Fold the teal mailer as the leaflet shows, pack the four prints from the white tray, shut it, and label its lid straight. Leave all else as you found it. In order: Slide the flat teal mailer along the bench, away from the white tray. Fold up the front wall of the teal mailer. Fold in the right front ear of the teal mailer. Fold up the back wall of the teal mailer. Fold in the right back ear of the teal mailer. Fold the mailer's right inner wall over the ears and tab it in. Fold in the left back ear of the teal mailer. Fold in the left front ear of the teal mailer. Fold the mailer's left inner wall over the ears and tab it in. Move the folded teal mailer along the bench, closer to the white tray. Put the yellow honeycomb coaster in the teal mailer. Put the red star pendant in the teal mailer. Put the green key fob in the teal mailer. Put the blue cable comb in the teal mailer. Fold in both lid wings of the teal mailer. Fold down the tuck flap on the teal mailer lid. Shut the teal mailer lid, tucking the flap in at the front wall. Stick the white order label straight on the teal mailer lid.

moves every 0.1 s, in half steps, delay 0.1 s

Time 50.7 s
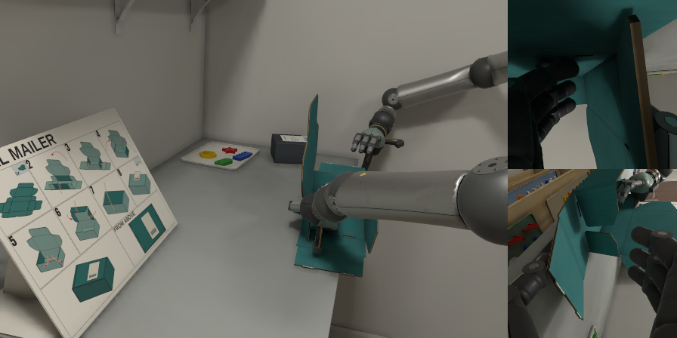C519 R588596561458537417483407467077t500452645i523546647m500546646r477546646e679527587 L543609490499549587402484507037t500530645i523478643m500475646r477475646e576546364

R487432455500480500500
R485442446500480500500
R484446438498480499500
R483454431498482499500
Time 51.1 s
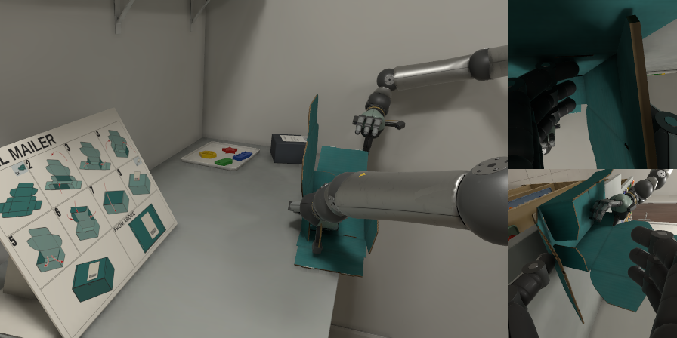C519 R586581551470538412489407464077t500451645i523546647m500546646r477546646e674523587 L543609490499549587402484507037t500530645i523478643m500475646r477475646e576546364

R482466429500486500500
R481474425500490500500
R480486420
R480498420502498499500
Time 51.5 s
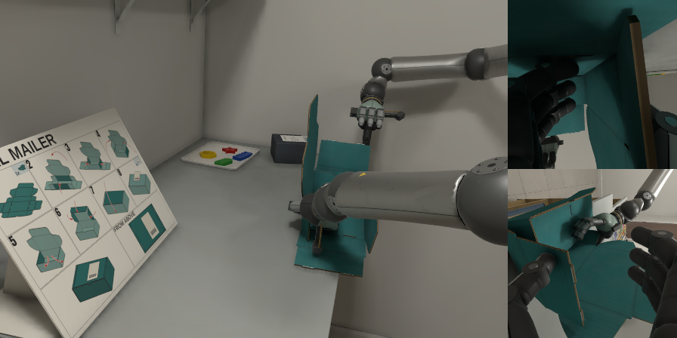C519 R582574535479538410492407463077t500451645i523546647m500546646r477546646e672525587 L543609490499549587402484507037t500529645i523478643m500475646r477475646e576546364

R480514420504500499500
R478530426507500498500t500501500
R482550437509500498500t500502500
R486562451509500498500e478524490
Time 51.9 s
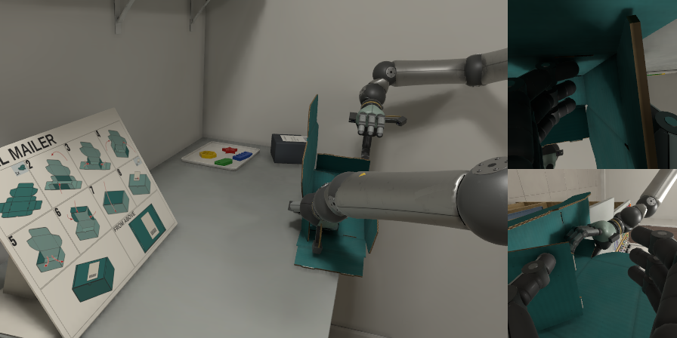C519 R579578519480542411491409459077t500452645i523546647m500546646r477546646e668531585 L543609490499549587402484507037t500530645i523478643m500475646r477475646e576546364

R492560469507502498500
R495542488504502499500
R499510504t500498500
R504476518498500499500
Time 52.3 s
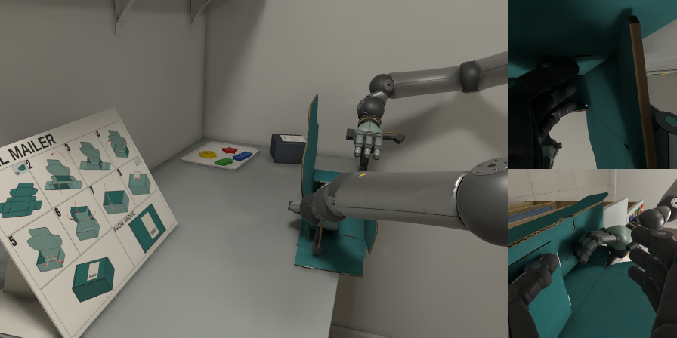C519 R577588513480546414490411455073t500456645i523546647m500546646r477546646e666534584 L543609490499549587402484507037t500530645i523478643m500475646r477475646e576546364

R509454537494500500500t500496500
R512448557489500501500t500495500
R515460574489500503500
R517480583491500502500t500496500
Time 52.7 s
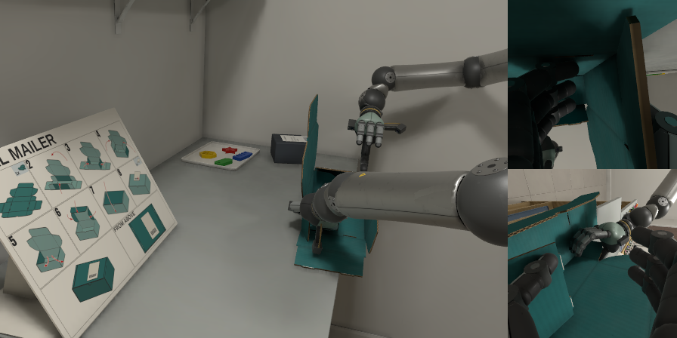C519 R580578523479542411491409460075t500453645i523546647m500546646r477546646e670528586 L543609490499549587402484507037t500530645i523478643m500475646r477475646e576546364

R518498594491500502500
R520512596491498502500
R521526593492498500500e463482498
R520536582494500500500t500501500e453480498
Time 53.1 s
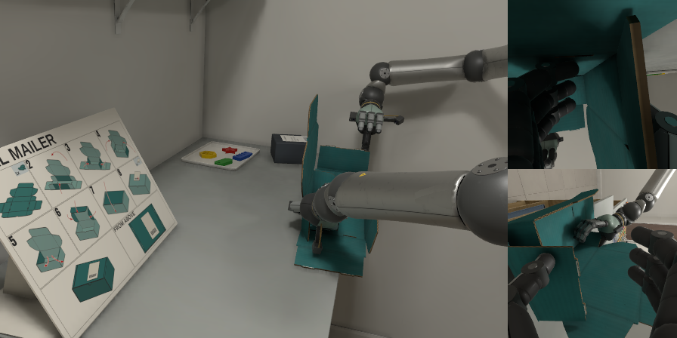C519 R584579544479535409492406466078t500450645i523546647m500546646r477546646e667524587 L543609490499549587402484507037t500530645i523478643m500475646r477475646e576546363

R520548565496500501500e446488492
R521558547496500501500e439500488
R518554534496500501500e445500488
R509532519t500501500e469498492
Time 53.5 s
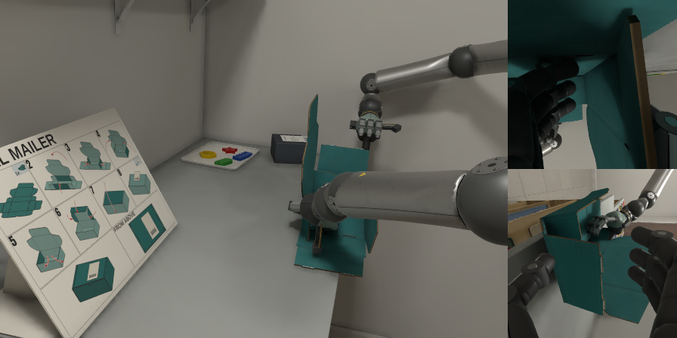C519 R589590557478531407493405470078t500451645i523546647m500546646r477546646e656523584 L543609490499549587402484507037t500530645i523478643m500475646r477475646e576545363

Re494498498
hold
hold
R498502499t500508500i500487500m500488500r500487500
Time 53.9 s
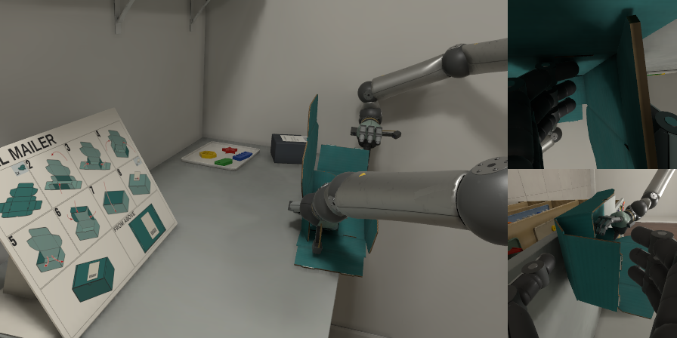C519 R590592559478530407493405470077t500451645i523546647m500546646r477546646e655522584 L543609490499549587402484507037t500530645i523478643m500475646r477475646e576546364

Ri500490501m500491501r500490501
Ri500491502m500485499r500492502
Rt500503500i500492501m500486498r500492502
Ri500491501m500486498r500491501
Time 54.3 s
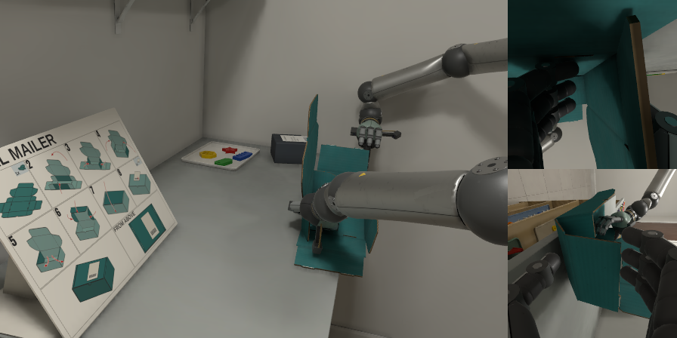C519 R590592559478531407493405470058t500458645i523537648m500534646r477537648e655522584 L543609490499549587402484507037t500530645i523478643m500475646r477475646e576545364

Ri500490500m500486497r500490500
Ri500490500m500486496r500489500
Ri500490499m500487495r500490499
Ri500490499m500487495r500490499
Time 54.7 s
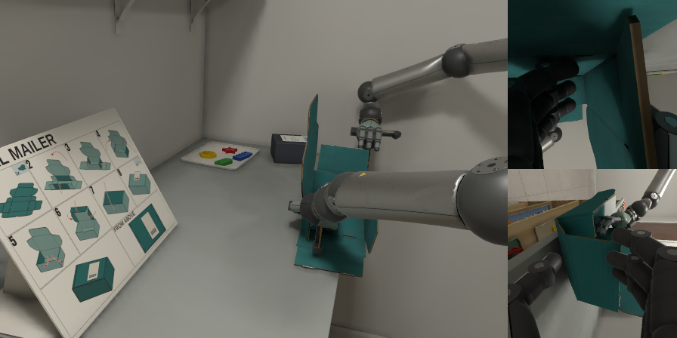C519 R590592559478531407493405470041t500458645i523525648m500517642r477525648e655522584 L543609490499549587402484507037t500530645i523478643m500475646r477475646e576545364

Ri500490499m500487494r500489499
Ri500490499m500488494r500490499
Rm500488493r500490498
R501504498m500489492r500491498
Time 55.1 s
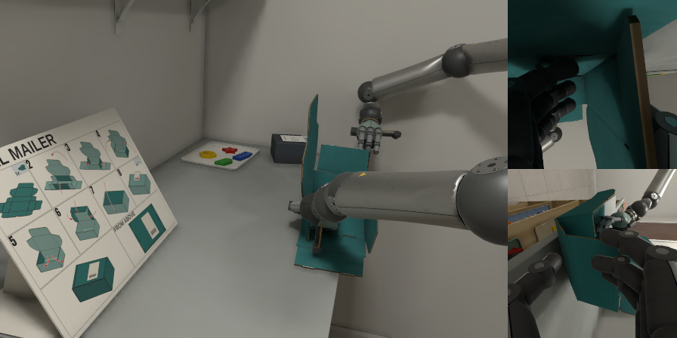C519 R590592559478531407493405470027t500458645i523514647m500503636r477513647e655522584 L543609490499549587402484507037t500530645i523478643m500475646r477475646e576545364

R504522485500498500500m500489492e514510502
R508538469m500490492
R500526454502498499500m500490491
R490504444507498498500m500491491
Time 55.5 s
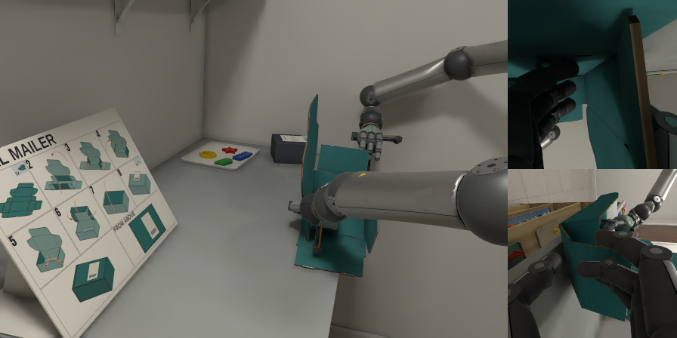C519 R592597554480531407493405470014t500459645i523511647m500490626r477506645e659527584 L543609490499549587402484507037t500530645i523478643m500475646r477475646e576546363

R485486440515496498500m500491491
R485476440524492496500m500492490
R482478437530488496500m500494491r500501500
R480486435537484493500m500496493
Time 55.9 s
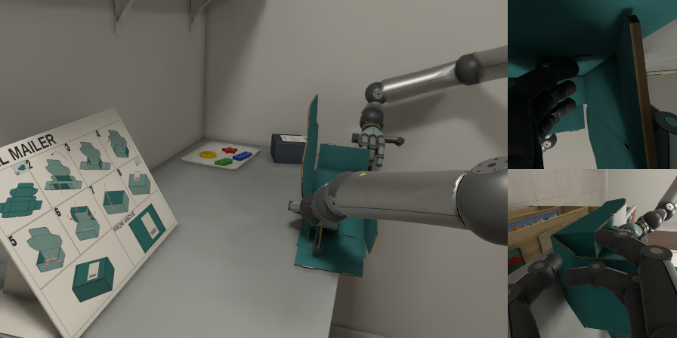C519 R589594541485544411493410457003t500459645i523511647m500480615r477505645e666526586 L543609490499549587402484507037t500530645i523478643m500475646r477475646e576546364

R482498443545482493500m500498494r500502501
R485508457551484497500m500499495
R488518466555486496500m500500495r500502501
R493522473555492496500m500500495
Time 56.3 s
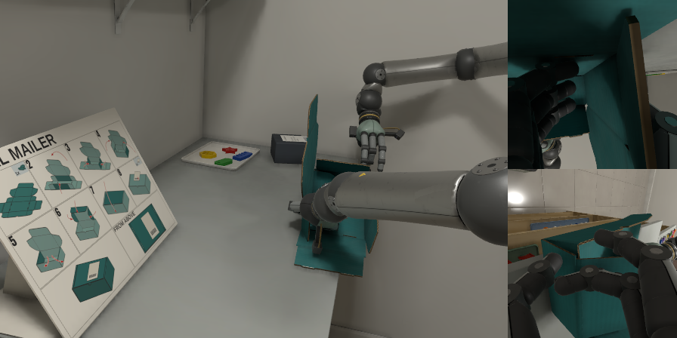C519 R586595530496572431497431428001t500459645i523511647m500477608r477507646e659524585 L543609490499549587402484507037t500530645i523478643m500475646r477475646e576546364

R494524478557498497500m500500495r500500501e453480491
R493524481555504496500m500500496r500499501e443468489
R490522485549516494500m500501496r500498501e440470484
R485522488543526495500m500501496r500497500e435470479
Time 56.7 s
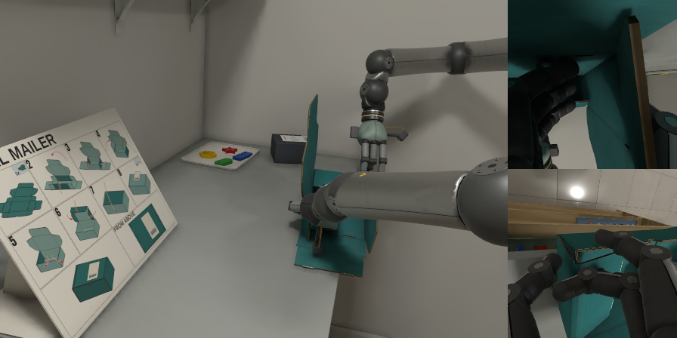C519 R585599526498594466496466406001t500459645i523511647m500477602r477508646e648518583 L543609490499549587402484507037t500530645i523478643m500475646r477475646e576546364

R481516487539526494500m500501496r500495499e421466469
R483510485535520493500r500494497e414468458
R486504490522510495500t500501500e444476470
R492502498509504498500t500503500i500501499
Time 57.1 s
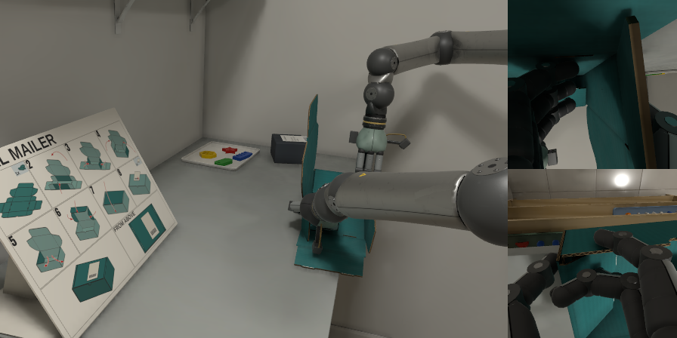C519 R582602523498600493479493402004t500457645i523511647m500478598r477505646e633512576 L543609490499549587402484507037t500530645i523478643m500475646r477475646e576546364

Rt500506500r500497497
Rt500509500i500502500r500499498
Rt500511499i500503500r500500498
Rt500503500m500502507r500505500
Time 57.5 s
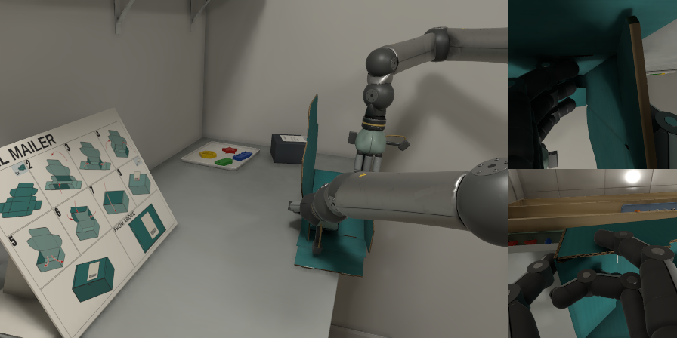C519 R581602524498600495478495403003t500458645i523511646m500478598r477506644e633512576 L543609490499549587402484507037t500530645i523478643m500475646r477475646e576546364

Rt500499500i500501500m500505510r500508501
Rt500494500i500499500m500505510r500510503
Rt500491500i500498500m500506510r500510504
Rt500489499i500497500m500507510r500504503
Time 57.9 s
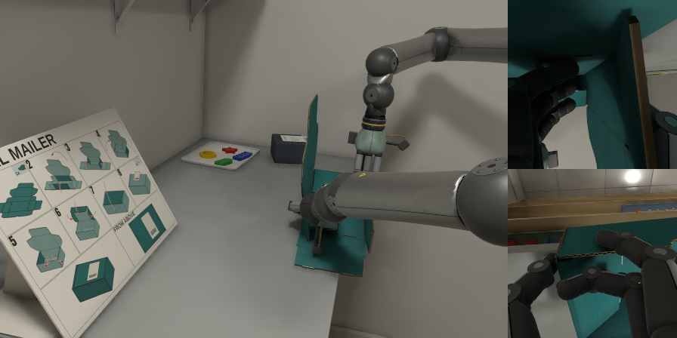C519 R581602524498600495478495403009t500456645i523512646m500482607r477514646e633512576 L543609490499549587402484507037t500530645i523478643m500475646r477475646e576546364

Rt500495499i500497500m500507509r500498502
Rt500501500i500497500m500508509r500492500
Rt500504501m500506508r500491499
Rt500504500i500500499r500488496
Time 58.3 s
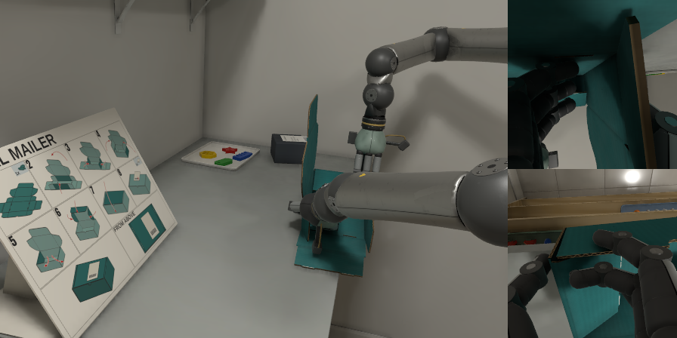C519 R581602523498600495478494403023t500450645i523509646m500491618r477514648e633512576 L543609490499549587402484507037t500530645i523478643m500475646r477475646e576546364

hold
Rt500504500i500503500m500502505r500499498
Rt500506500i500505501m500502505r500503499
Rt500508500i500506501r500506499
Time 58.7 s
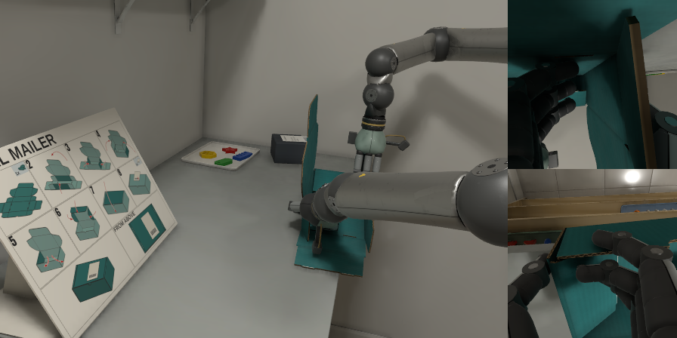C519 R581602523498600495478495403024t500452645i523510645m500494624r477509646e633512576 L543609490499549587402484507037t500530645i523478643m500475646r477475646e576546364

Rt500509500i500505501m500503504r500506499
Ri500503501m500503504
Rt500505500i500501502m500499503r500500501
Rt500502500i500495501m500502504r500494501
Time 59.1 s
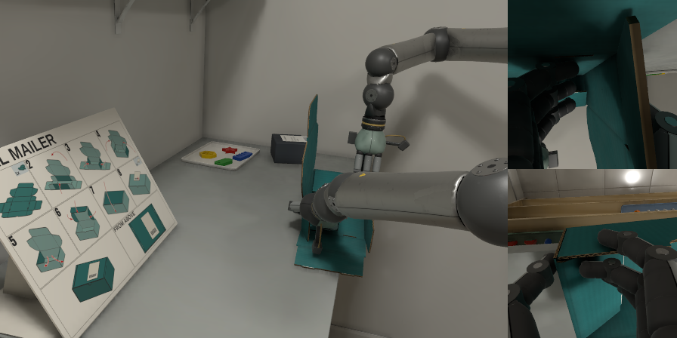C519 R581602524498600495478495403022t500457645i523515646m500497629r477516645e633512576 L543609490499549587402484507037t500530645i523478643m500475646r477475646e576546363

Rt500498500i500494501m500503504
Rt500496500i500492500m500504505r500494501
Rt500494499i500492498m500504504r500494500
Rt500493499i500494497m500503504r500493500
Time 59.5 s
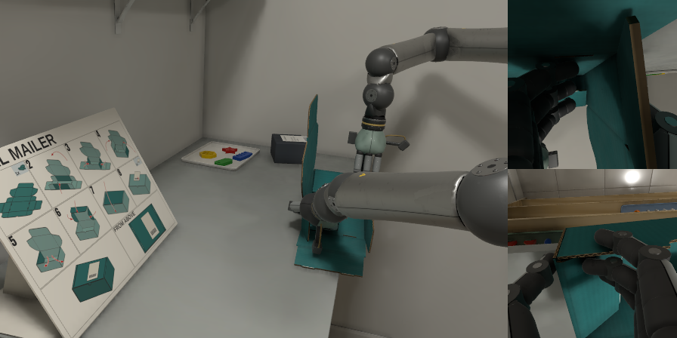C519 R581602523498600495478494403027t500455645i523509648m500499634r477512647e633512576 L543609490499549587402484507037t500530645i523478643m500475646r477475646e576546364

Ri500500498m500503504
Rt500499500i500506499m500503504r500498499
hold
hold
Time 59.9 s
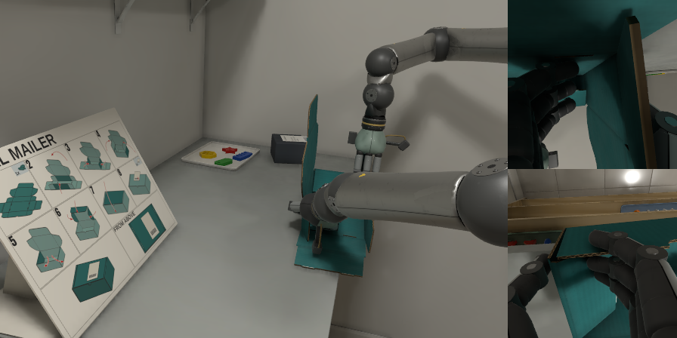C519 R581602523498600495478494403036t500450644i523509645m500503639r477508647e633512576 L543609490499549587402484507037t500530645i523478643m500475646r477475646e576546364

hold
R498504499
R498516499e495500497
R498530499502500499500e488492493
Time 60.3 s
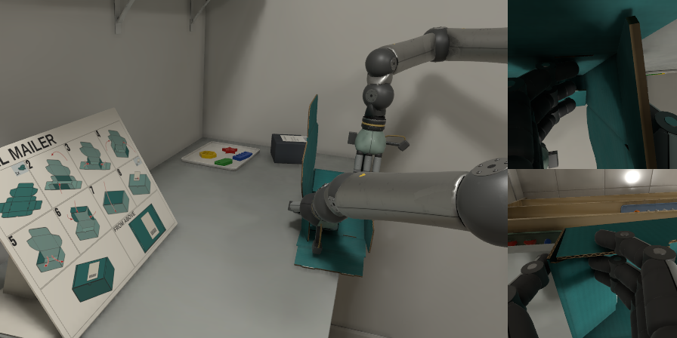C519 R581603523498600495478495403035t500451645i523512645m500504640r477507646e632512575 L543609490499549587402484507037t500530645i523478643m500475646r477475646e576546364

R498538499505500497500e477490486
R499536502507500498500e479492486
R499528510t500504501i500499502m500504504r500506501e495498497
R502520517500500500500i500498501r500509501e505502503
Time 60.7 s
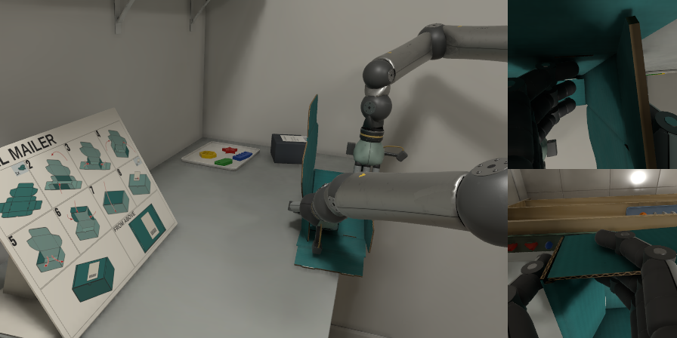C519 R581610524499600499479498402036t500451645i523512646m500505641r477508646e629510573 L543609490499549587402484507037t500530645i523478643m500475646r477475646e576546364

R505512522496502501500t500503500i500496501r500509501e521506514
R504504524494500500500i500496501m500503503r500503500e526502517
R504502524494500500500m500502503r500498500
R502502523493500502500i500499500r500496500
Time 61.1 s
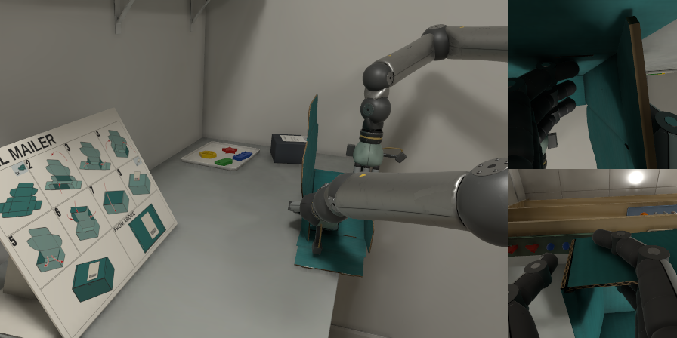C519 R582611528499600495479495402041t500454645i523509648m500513646r477515647e633510576 L543609490499549587402484507037t500530645i523478643m500475646r477475646e576546364

R504502518
Ri500505499m500494499r500493498
Ri500506499m500489497r500487496
Ri500506499m500486495r500486495
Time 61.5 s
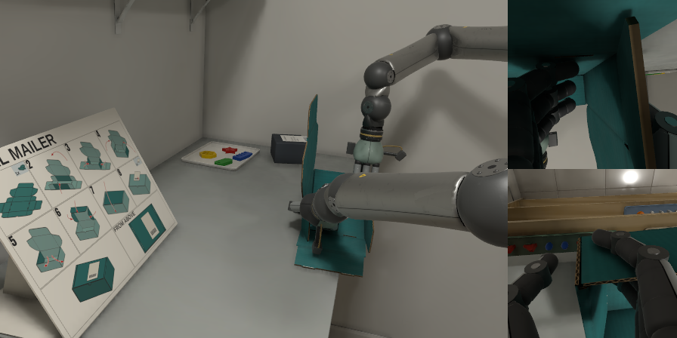C519 R582610529498600492479492403044t500454645i523512647m500516648r477517648e636510578 L543609490499549587402484507037t500530645i523478643m500475646r477475646e576546364

Rt500510500i500506499m500495497r500498498
Rt500517501i500502500m500500498r500502498
Rt500522498i500498500m500502499r500504498
Rt500523497i500494501m500488497r500487496
